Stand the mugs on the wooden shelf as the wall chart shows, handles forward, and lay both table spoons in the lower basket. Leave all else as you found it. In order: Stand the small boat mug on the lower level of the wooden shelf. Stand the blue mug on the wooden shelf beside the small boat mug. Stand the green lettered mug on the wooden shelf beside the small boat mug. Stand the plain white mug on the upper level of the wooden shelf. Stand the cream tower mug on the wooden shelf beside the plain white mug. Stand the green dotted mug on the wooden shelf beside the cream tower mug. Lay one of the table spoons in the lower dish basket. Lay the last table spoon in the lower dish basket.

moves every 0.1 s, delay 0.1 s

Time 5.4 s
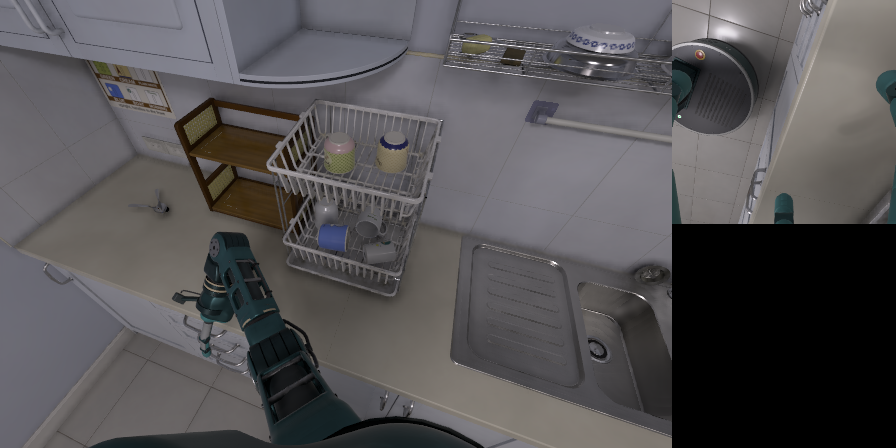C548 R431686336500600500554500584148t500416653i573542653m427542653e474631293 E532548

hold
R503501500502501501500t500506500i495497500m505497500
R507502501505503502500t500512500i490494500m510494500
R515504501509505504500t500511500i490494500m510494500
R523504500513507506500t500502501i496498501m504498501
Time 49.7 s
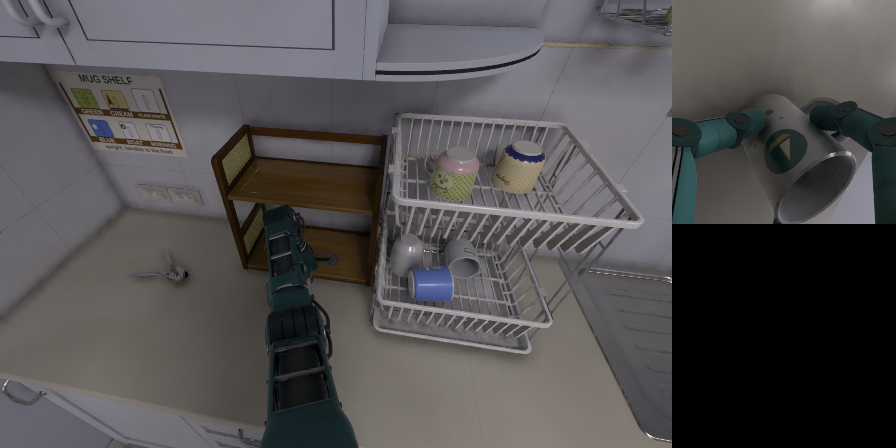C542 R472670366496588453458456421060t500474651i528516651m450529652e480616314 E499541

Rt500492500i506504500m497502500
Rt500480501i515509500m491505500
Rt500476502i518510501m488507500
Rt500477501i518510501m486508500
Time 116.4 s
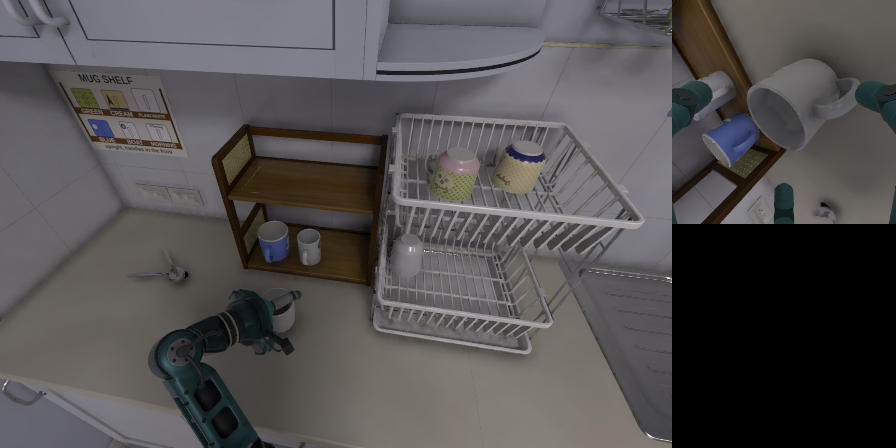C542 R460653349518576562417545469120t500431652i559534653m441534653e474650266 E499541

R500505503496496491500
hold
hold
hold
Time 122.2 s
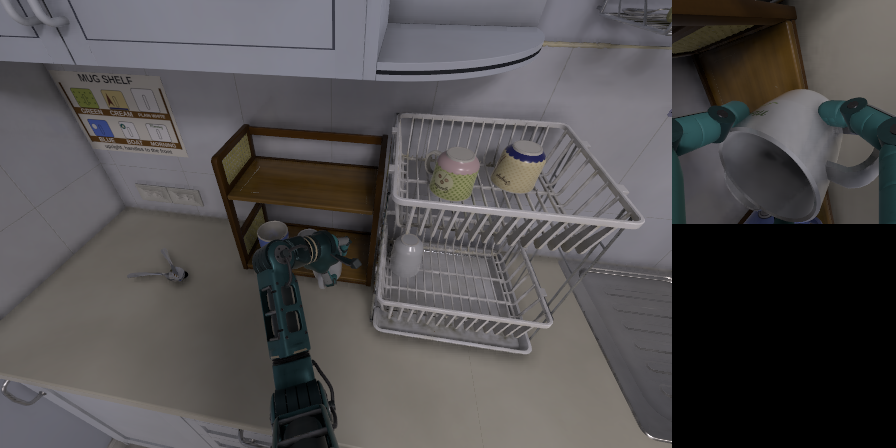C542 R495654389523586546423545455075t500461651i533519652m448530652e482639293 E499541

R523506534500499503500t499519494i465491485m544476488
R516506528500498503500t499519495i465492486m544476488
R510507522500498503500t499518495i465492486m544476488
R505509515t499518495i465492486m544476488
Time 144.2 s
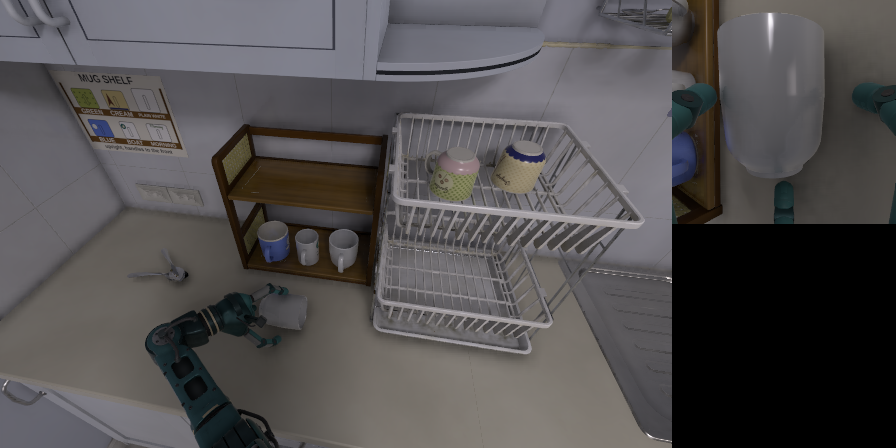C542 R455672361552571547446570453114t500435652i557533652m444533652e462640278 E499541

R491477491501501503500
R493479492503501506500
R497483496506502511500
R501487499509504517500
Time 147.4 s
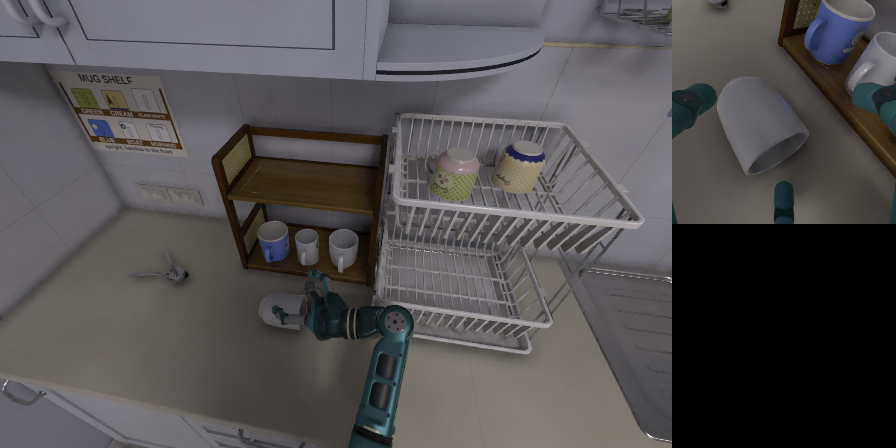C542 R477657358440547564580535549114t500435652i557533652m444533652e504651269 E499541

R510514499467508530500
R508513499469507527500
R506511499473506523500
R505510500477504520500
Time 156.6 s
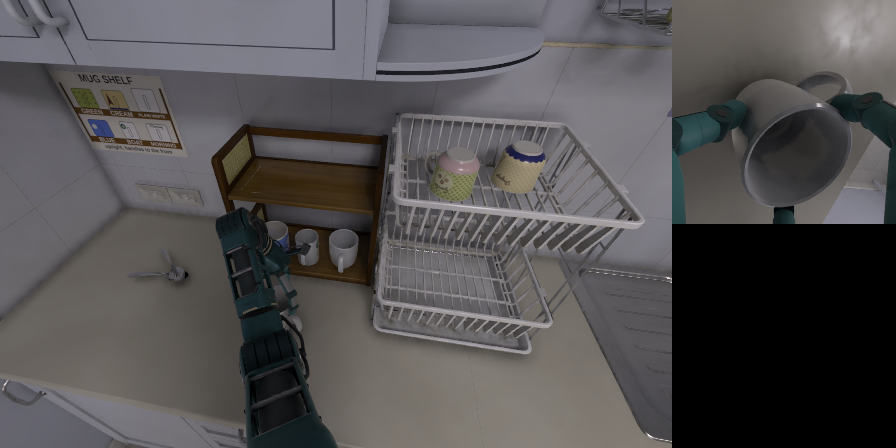C542 R462662362517592466474471408078t500460651i542524652m454526652e471623306 E499541

Rt500522493i473487493m530479491
Rt500507498i490495499m511492499
Rt500499500i500500501m499500500
Rt500499500i501500500
Rt500499500i501501500m499501500
R500501500t500498500i501501500m499501500
Rt500493500i504502500m496502500
Rt500484501i510506500m491505500
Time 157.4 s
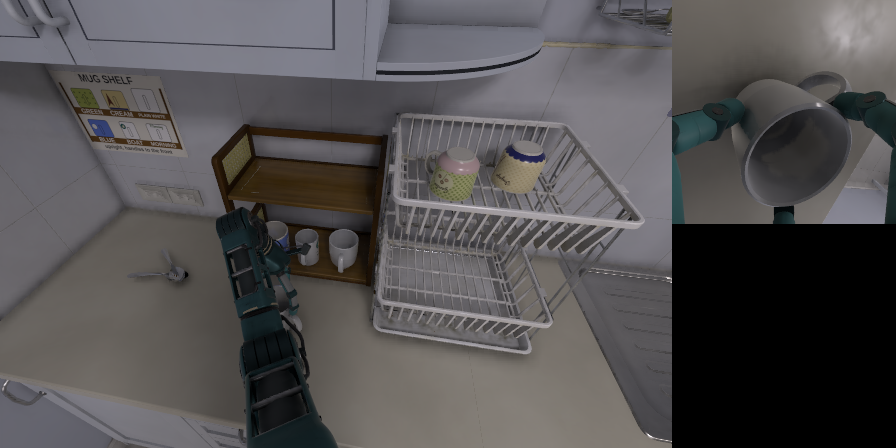C542 R462662362517592466474471408084t500457652i545526652m452528652e471623306 E499541

Rt500482501i511507500m489506500
Ri507504500m493504500
Ri502501500m499501500
Rm502499500
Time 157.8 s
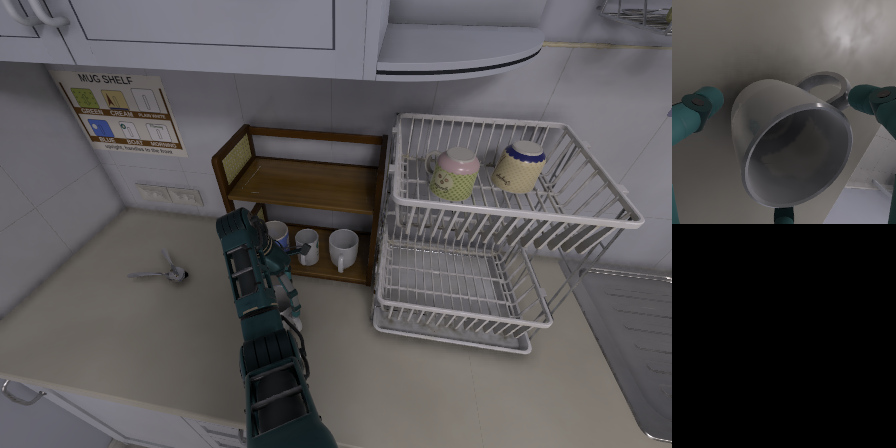C542 R462662362517592466474471408110t500440653i554531653m442533653e471623306 E499541

Rm503498500
hold
Rm502499500
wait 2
R498489504t500493500i505503500m495503500
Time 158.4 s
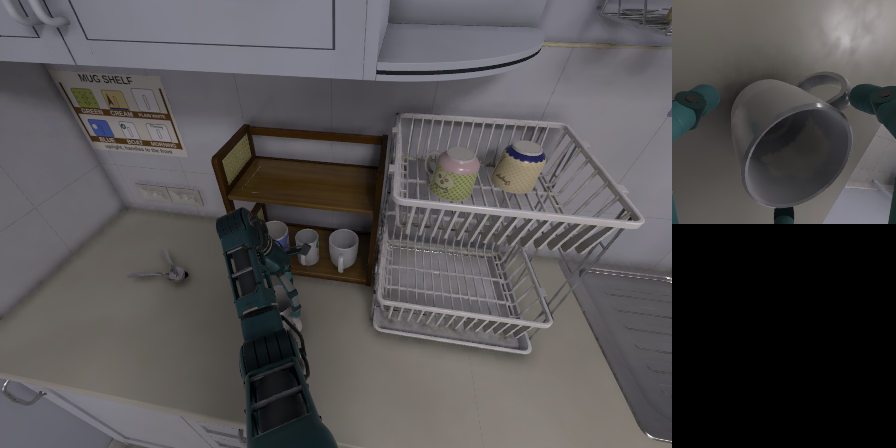C542 R462662362517592466474471408111t500437653i555532653m445532652e471623306 E499541

R496479508t500488500i510506500m490506500
R495475509502500501500t500487500i513508500m487508500
R497479506504500502500t500489500
R500484502507500504500t500495500
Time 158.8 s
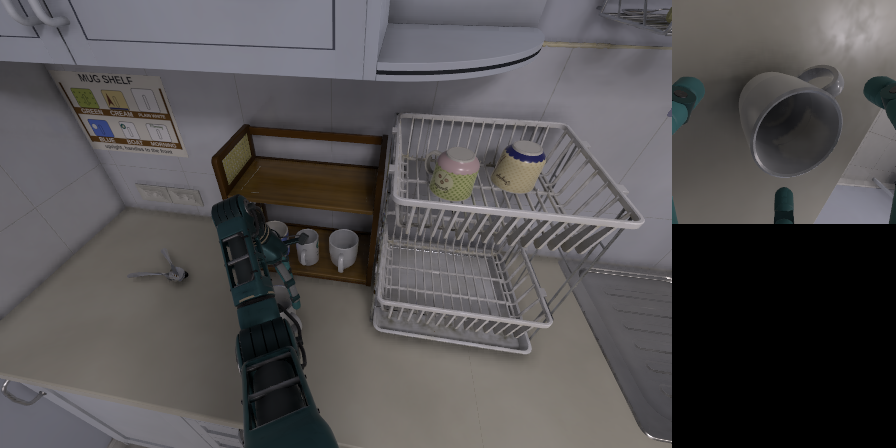C542 R461655364516593467474472408138t500424653i567539653m433539653e470619309 E499541

R502489498510500506500t500498500
R505493493515500510500
R507494490519499512500
R510495486524497514500
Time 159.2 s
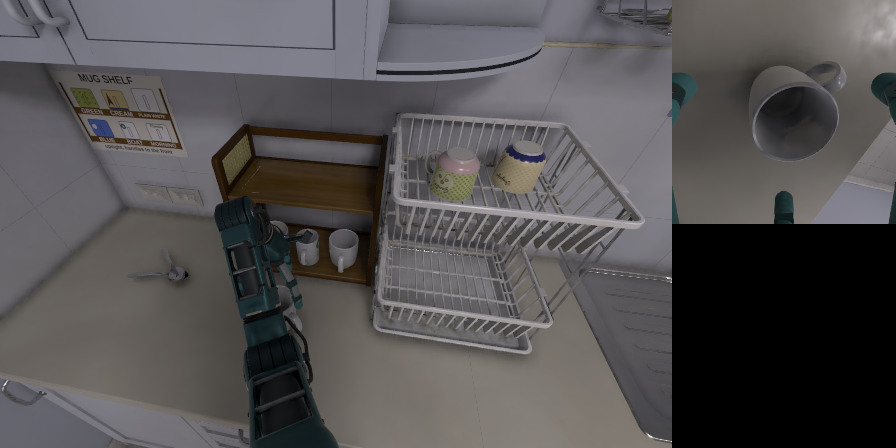C542 R461651364508598481476483404144t500420653i570540653m430540652e472625305 E499541

R512497482527495515500
R513500480529494515500
R513503479529493514500
R511506482527493512500
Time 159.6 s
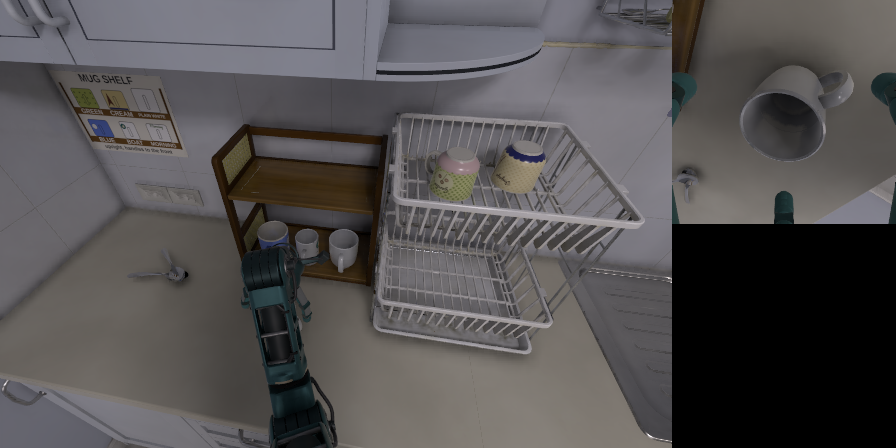C542 R465650358485596522483520403144t500420653i570540653m430540652e482643287 E499541

R509508485524494509500
R505508490520495507500
R503508493516496505500
R502507497512497504500
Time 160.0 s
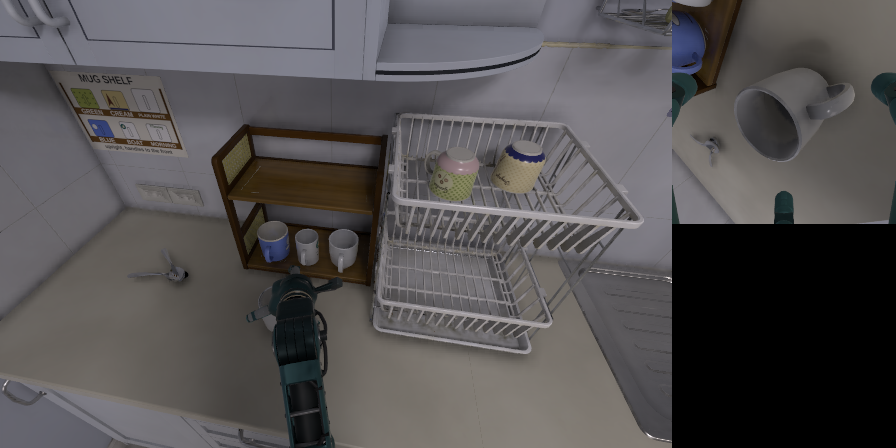C542 R468652353471582549487548413144t500420653i570540653m430540652e492654261 E499541

R501506498509498503500
R500503500505499502500
R500501500
hold
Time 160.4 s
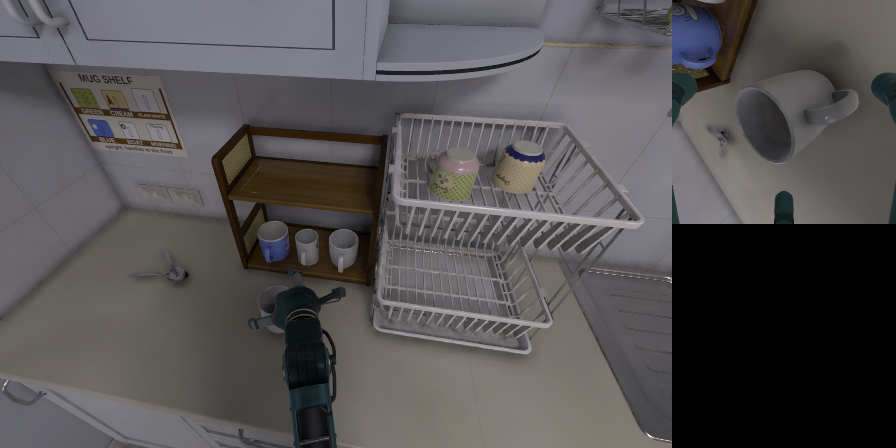C542 R468654353467575557487556418144t500420653i570540653m430540652e494655250 E499541

hold
R497507507
R494515513499500500500
R492520516
R492519515
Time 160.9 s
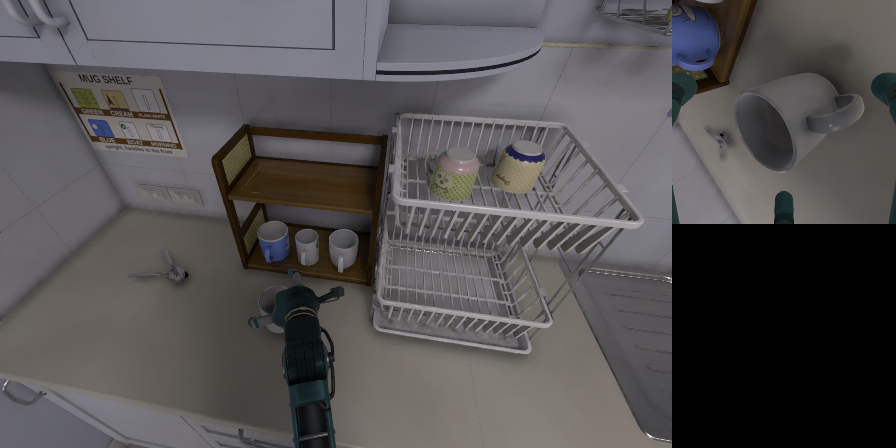C542 R467657355467576557487556418144t500420653i570540653m430540652e494655251 E499541

R493516513
R495512509
R497507505
hold
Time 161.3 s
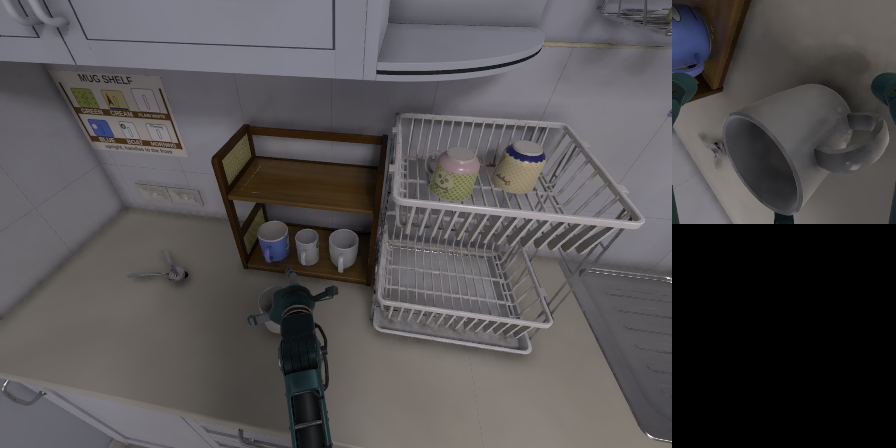C542 R465663360467576556487555418144t500420653i570540653m430540652e494655253 E499541

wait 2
Rt500506500i496498500m504497500
hold
Ri496498500m504498500
Rt500502500i496498500m504498500
Rm504498500
Rt500502500i497498500m504498500
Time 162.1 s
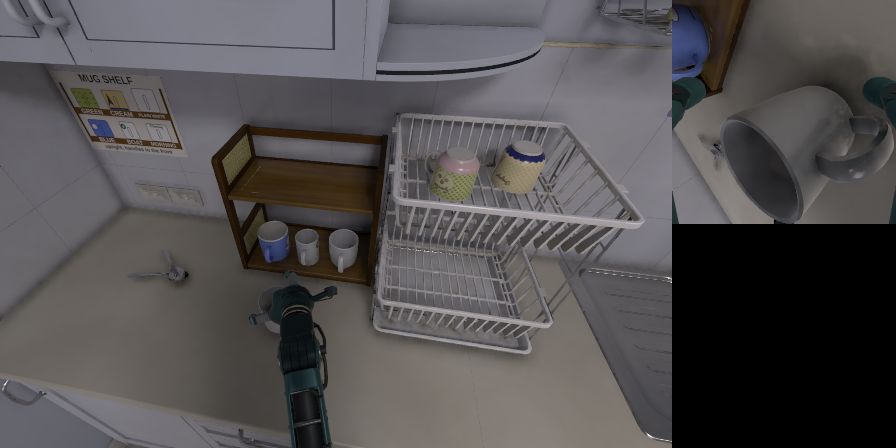C542 R464664361467576556487555418129t500427653i563536653m437536653e493655253 E499541

Rt500503500i497498500m504498500
Rt500503500i497498500m504498500
Rt500503500i496498500m504498500
Rt500503500i496498500m504498500
Rt500503500i496498500m504498500
Rt500503500i496498500m504498500
Rt500503500i496498500m504498500
Rt500503500i496498500m504497500
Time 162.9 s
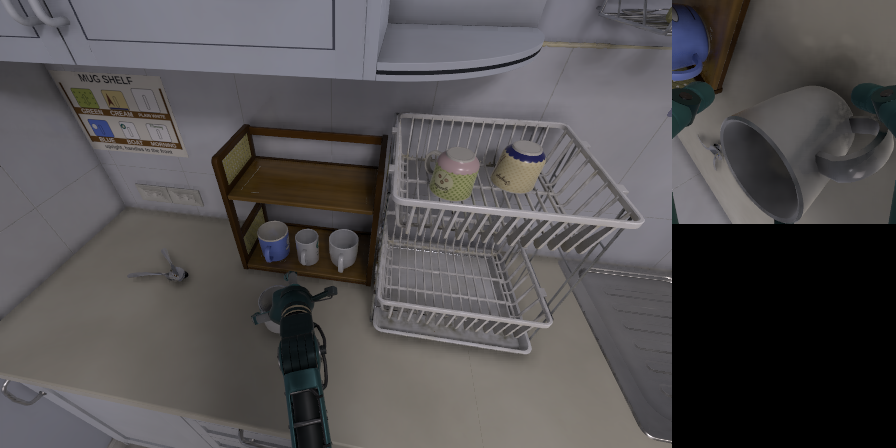C542 R464664361467576556487555418113t500433653i556532653m445532652e493655253 E499541

Rt500504500i496498500m501500500
Rt500504500i496498500
Rt500504500i496498500
Rt500503500i496498500
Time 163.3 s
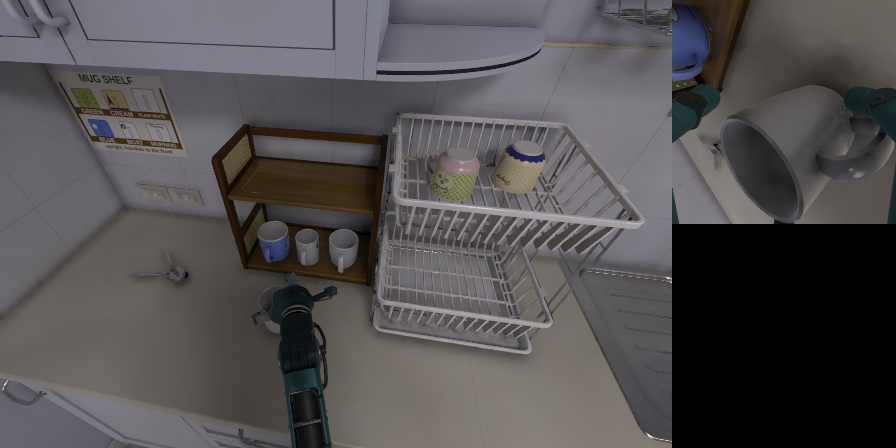C542 R464664361467576556487555418106t500438653i551530653m446531652e494655253 E499541

Rt500503500i496498500
Rt500503500i496498500
Rt500503500i496498500
Rt500503500i496498500
Rt500503500i496498500
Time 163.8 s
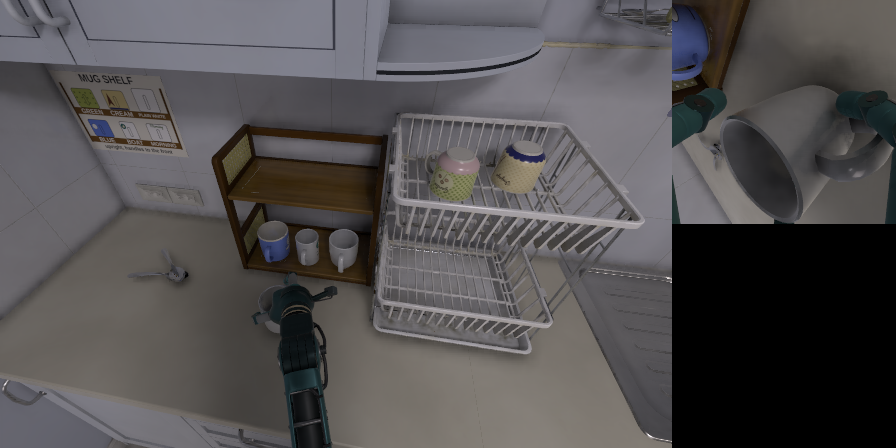C542 R464664361467576556487555418099t500442653i546527653m446531652e493655253 E499541

Ri496498500
Rt500503500i496497500
Rt500503500i496497500
Rt500504500i496497500
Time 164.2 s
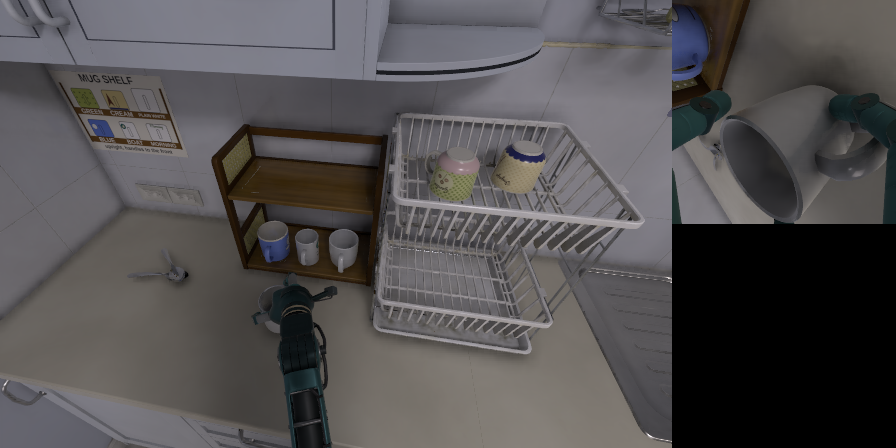C542 R464664361467576556487555418091t500447653i541523653m446531652e493655253 E499541

Rt500504500i500500499
Rt500505500i501500500
Rt500505500
Rt500505499i492496499m508495500
Rt500517496i477487494m525486498
Rt500528492i465480486m540477492
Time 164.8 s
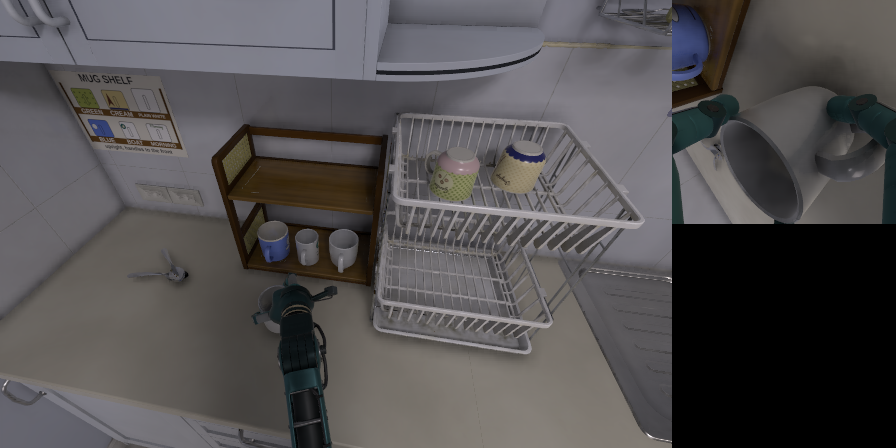C542 R464664361467576556487555418086t500453653i539522652m447531652e493655253 E499541

Rt500530491i463479483m544474489
Rt500525493i464479483m546474488
Rt500522493i464480483m544475489
R499497501i464481483
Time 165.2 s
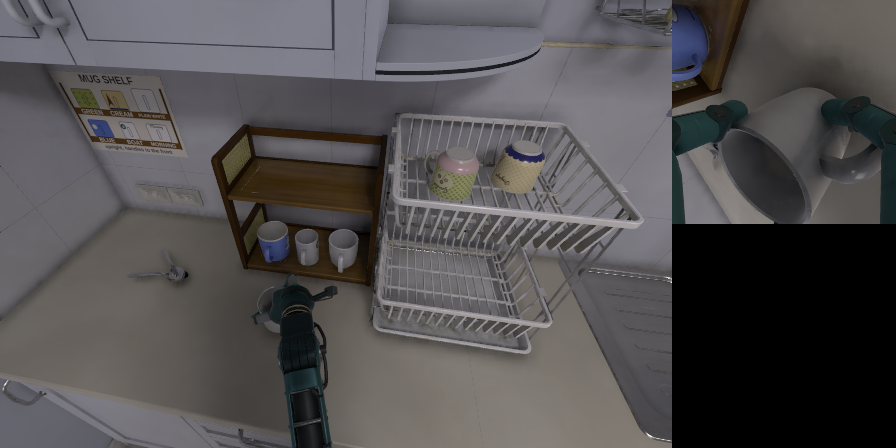C542 R464664361467576556487555418079t500460651i535520652m446531652e493655254 E499541

R499491500i464482483
R500484500t500521494i465482484
R500481500i467484484m545475489
R501483500i467485484m545475489
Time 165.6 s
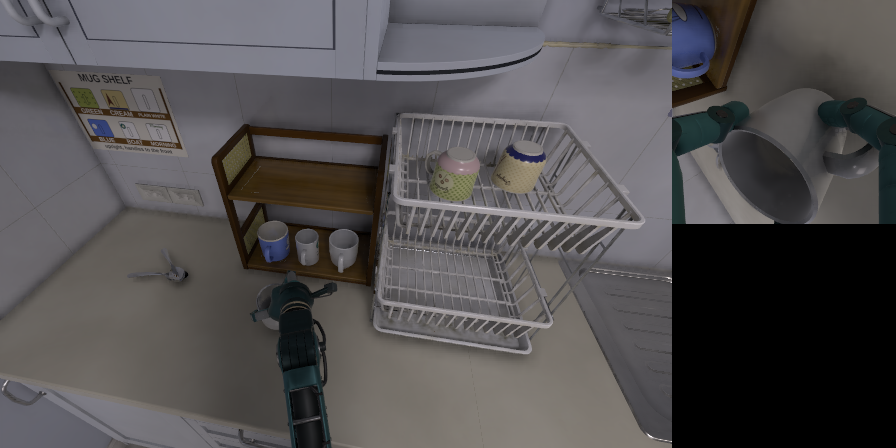C542 R464660361467576556487555418077t500461650i533519652m445532652e493655254 E499541

Ri466485484m545475489
Ri466486484m545475489
Ri466486484m545475489
Ri465487484m545475489
R502493501500502500500i465488484m545476489
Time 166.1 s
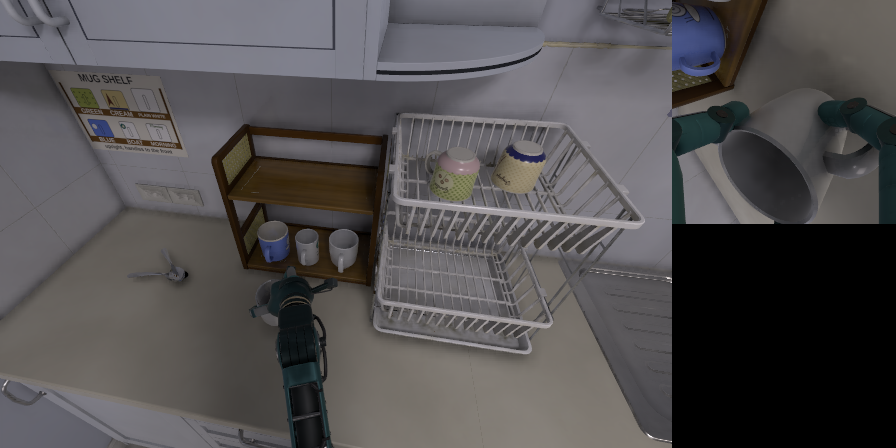C542 R464657361467576556487555418077t500461650i533519652m445532652e493654256 E499541

R505483503499504500500i465488484m545476489
R509469507499508499500i465488484m545476489
R515457511499512498500i465489484m545476489
R519447515499516498500t499519495i465489484m545476489
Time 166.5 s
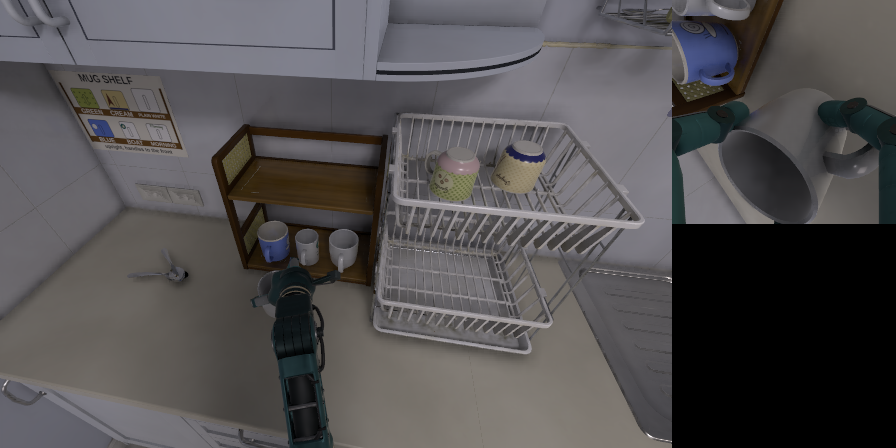C542 R467649363473577558481555419077t500461650i533519652m445532652e492653261 E499541

R522441517498519499500i465489484m545476489
R523437518498521500500t499519495i465490484m545476489
R524436518498522500500i465490485m545476490
R525437519498522501500t499518495i465490485m545476490
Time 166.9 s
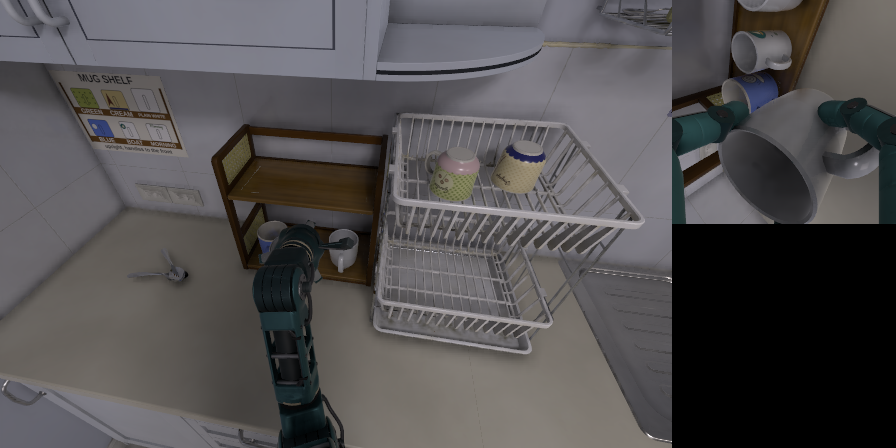C542 R477625370490578561461553425077t500461651i533519652m445532652e486646282 E499541

R525439519498522501500t499518495i465491485m545476490
R524444519498521502500t499518495i465491485m545476489
R522450519499520502500t499518495i465492485m545476489
R521459521500518502500t499517495i465492485m545476489
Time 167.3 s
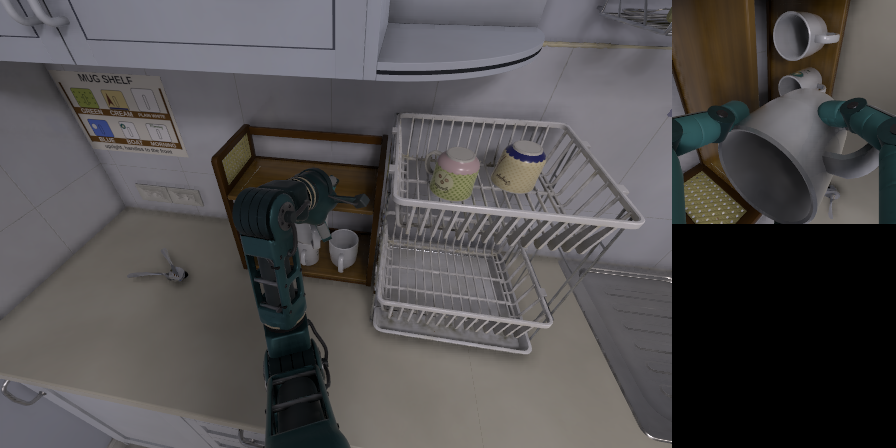C542 R487601378507580559439550439077t500461651i533519652m445532652e479627305 E499541

R520469524501516501500t499517495i465492485m545476489
R521479528501515500500t499517495i465493485m545476489
R522486532501514500500t499517495i465493485m545476489
R523492535501514499500t499517495i465493485m545476489
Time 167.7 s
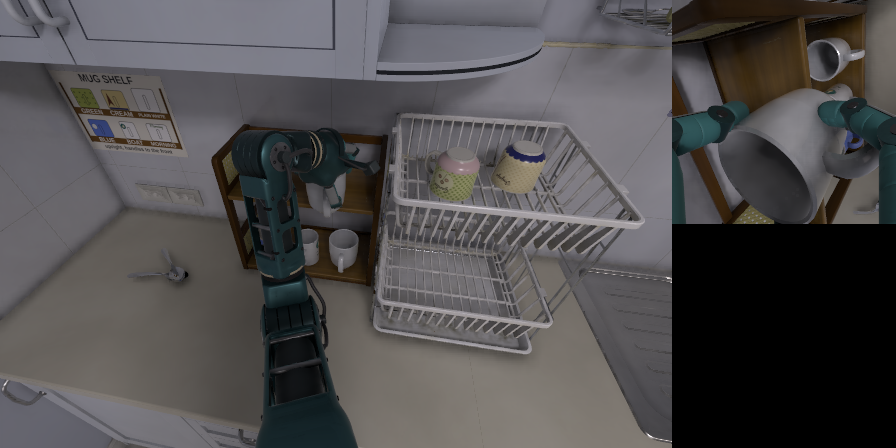C542 R496590388519580556426549455077t500461651i533519652m445532652e479612316 E499541

R522498534501513499500t499516496i465494485m545476489
R518502529501510499500t499516496i465494485m545476489
R514505523501508499500t499516496i465495485m545476489
R510507516501505499500t499516496i465495486m545476490
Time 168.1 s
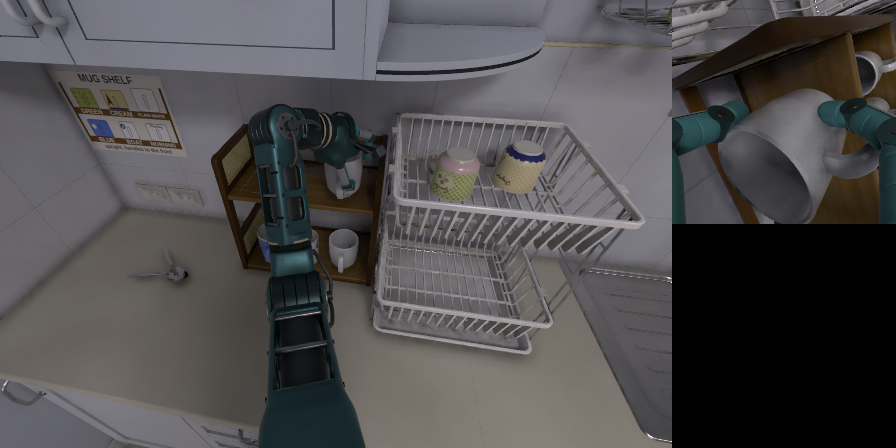C542 R505590401529580552420550468077t500461651i533519651m445532652e481603321 E499541

R505510508t499516496i465495486m545476489
R502509503501501500500t499516496i465496486m545476489
Rt499515496i465496486m545476489
Rt499515496i465496486m545477489
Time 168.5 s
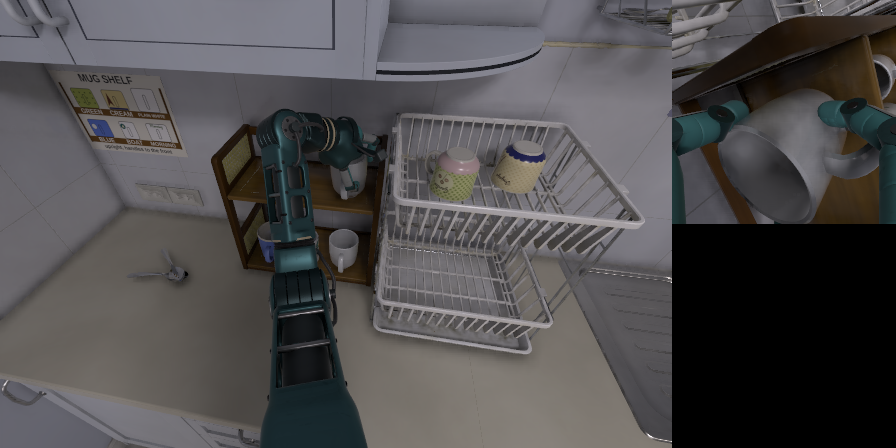C542 R507594405532579552419551472077t500460651i533519651m445532652e482602322 E499541

Rt499515496i465496486m545477489
Rt499515496i465496486m545477489
R500500499t499508499i482495495m524488499
Rt500501500i500500501m500500501
Rt500499500i501501500m499500500
Rt500499500i502501500m499500500
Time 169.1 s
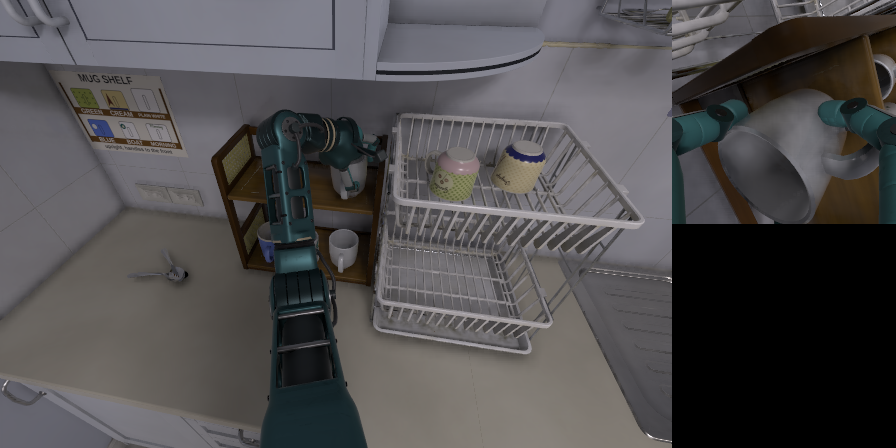C542 R507594405532579552419551472079t500460652i533519652m444532652e482602322 E499541

Rt500498500
Rt500497500i502501500m499500500
Rt500485500i511506500m494504500
Rt500477500i518510500m489506500
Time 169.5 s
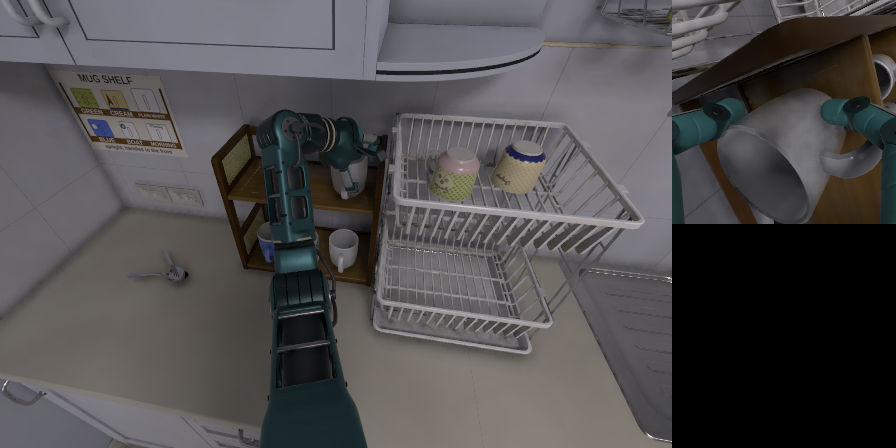C542 R507594404532579552419551472085t500456652i536521652m442534652e482602322 E499541

R500500500t500478500i521512500m487508500
Rt500483500i519511500
Rt500487500i514508500
Rt500494500
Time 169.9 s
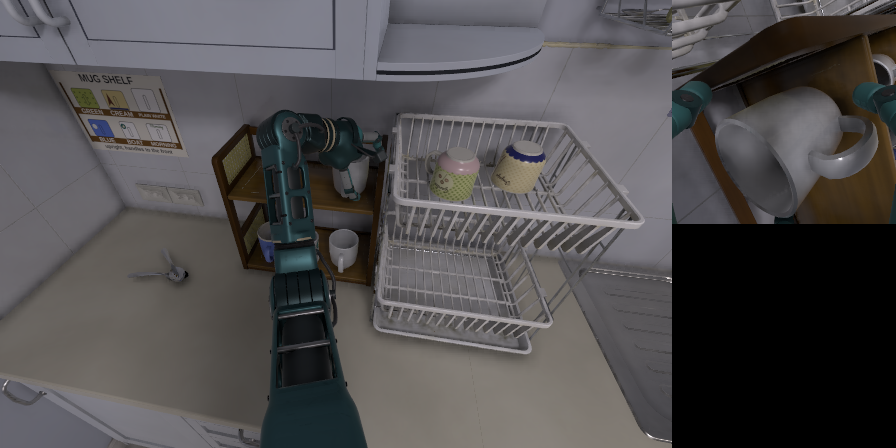C542 R507594405532579552419551472129t500431652i557533652m428542652e483603322 E499541

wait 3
Rm501499500
Rm502499500
Rm503498500
Rm503498500
Rm504498500
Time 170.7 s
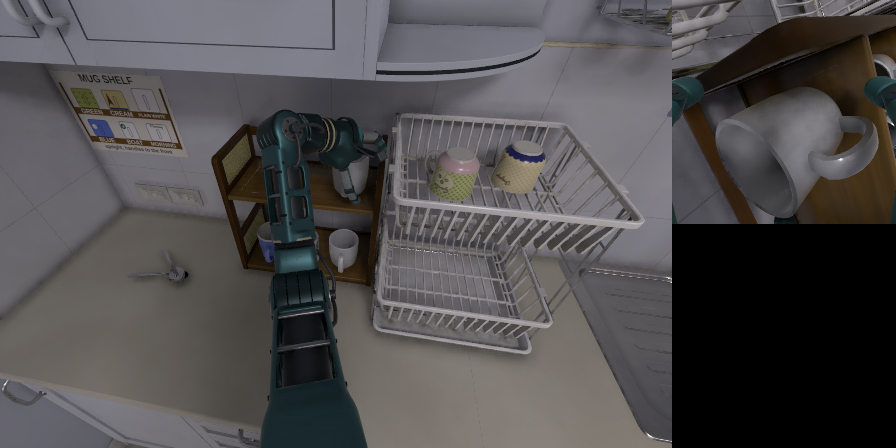C542 R507594405532579552419551472136t500425652i565538652m431540652e482602322 E499541

Rm504498500
R497496496
R493489489
R491482481
R491480476501500499500
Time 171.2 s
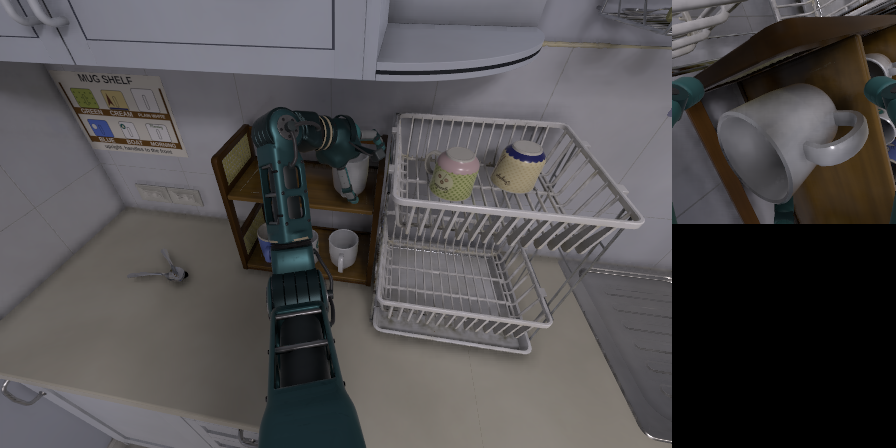C542 R505591402532579552419551472133t500425652i565538652m435538652e481602322 E499541

R496479470502501497500
R503479463503502495500
R511479456503505497500
R519481452502507500500
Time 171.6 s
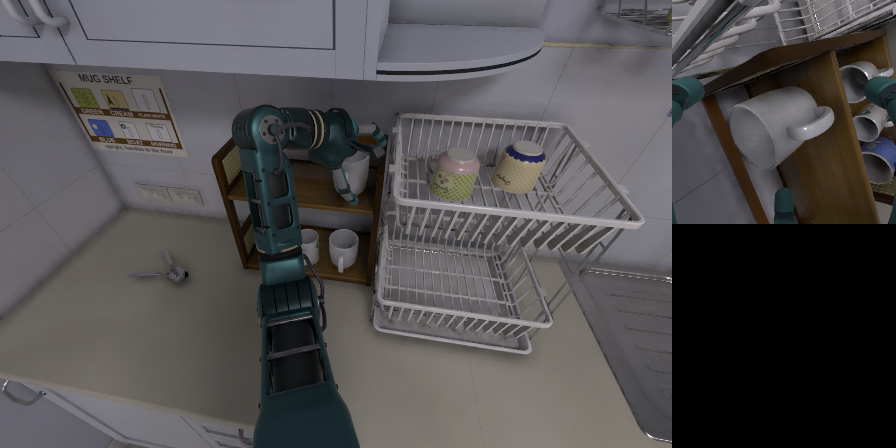C542 R505582389536576554421556475133t500425652i565538652m435538652e478605320 E499541

R526484452500509502500
R533487453499511504500
R537487459498510506500
R541487466498508505500
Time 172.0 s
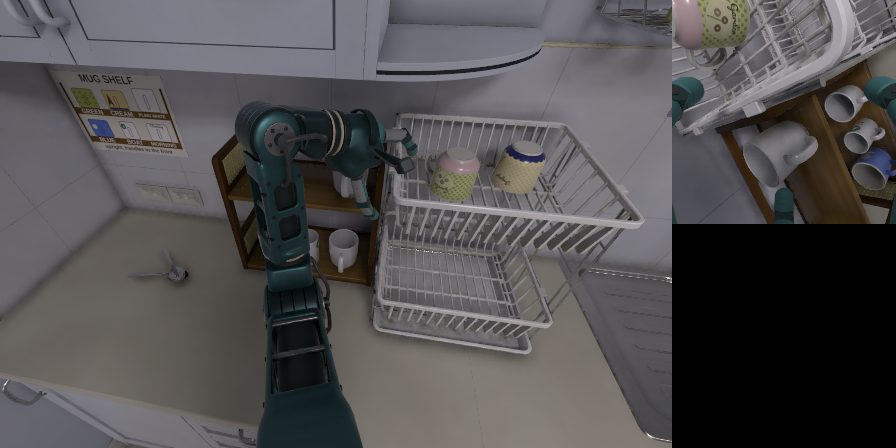C542 R516576369540577550416553486134t500425652i565538652m435538652e480605320 E499541

R547484474498507504500
R556482479497507503500
R563478484497506502500
R567478489496506502500
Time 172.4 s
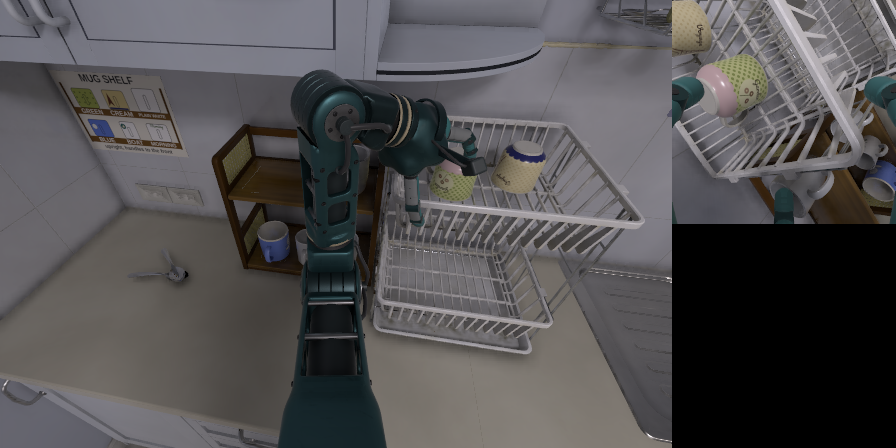C542 R536569358540580544412548493134t500425652i565538652m435538652e495598325 E499541

R566479495495506503500
R564481501496506504500
R559484506499505506500
R552489510503505509500
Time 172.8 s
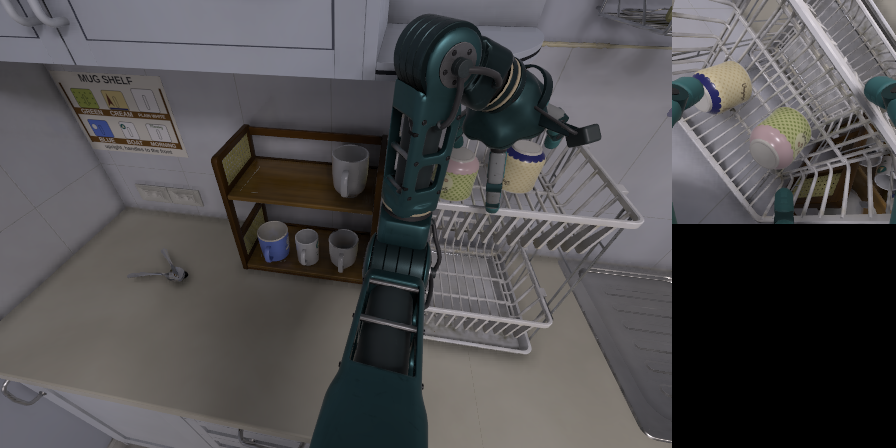C542 R559562356539584536410544496134t500425652i565538652m435538652e518586325 E499541

R544495513506506512500
R536501517510507514500
R529507522514509516500
R524513526517512519500
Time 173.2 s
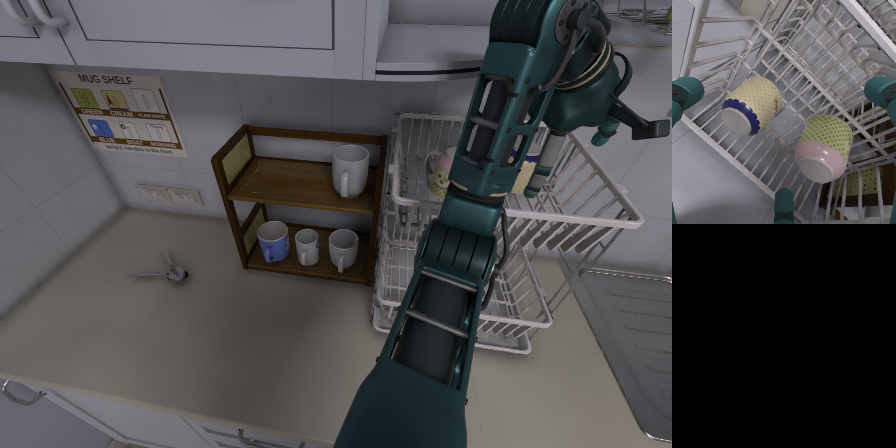C542 R580560362527587541404525509134t500425652i565538652m435538652e534576320 E499541

R521517529520514522500
R519521531521516524500
R518522531520516524500
R517521528518515522500
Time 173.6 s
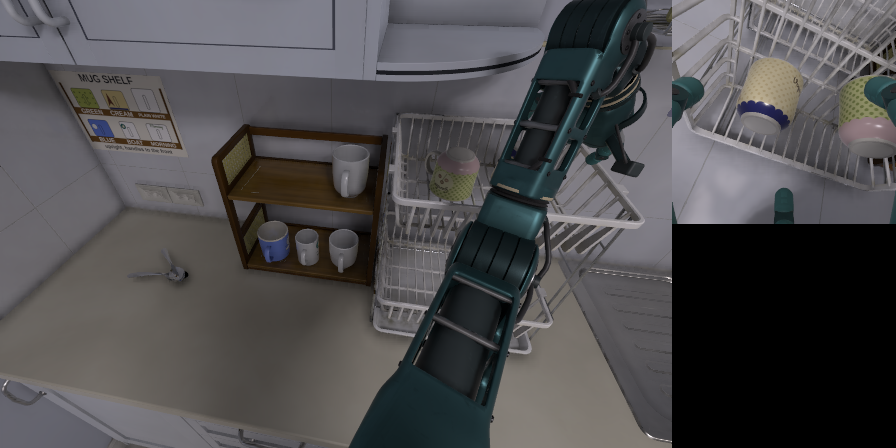C542 R588567374510580559405490531134t500425652i565538652m435538652e543574315 E499541

R516519523515513519500
R514516518512511515500
R510511512508507510500
R504505506504503505500
